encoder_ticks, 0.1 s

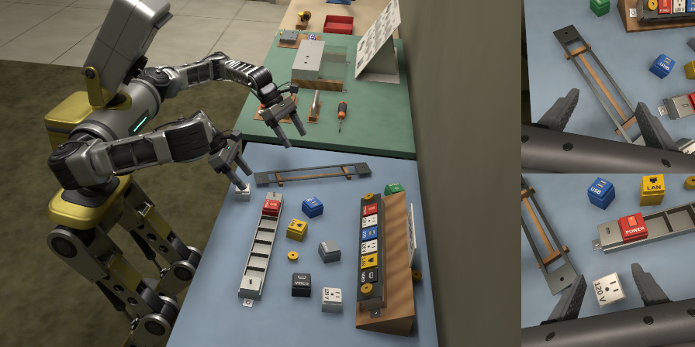R joints 110 -3 -107 114 -113 82 119, 384 70 896, 62 2 -79, 3 -100 0, 64. L joints 66 69 -56 120 -110 68 29, 492 251 946, 60 -23 -76, -35 -93 0, 79. Torso joints 321. Base. Camera 705 -1039 1747, -19 79 -58, 97 25 1
3304,2018,831,3341,757,2983,3400,64,2800,2833,1411,3413,796,2825,2376,79,321,0,0,2048

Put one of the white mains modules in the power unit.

3317,2032,818,3392,708,2935,3372,64,2801,2833,1411,3412,797,2827,2376,79,321,0,0,2048
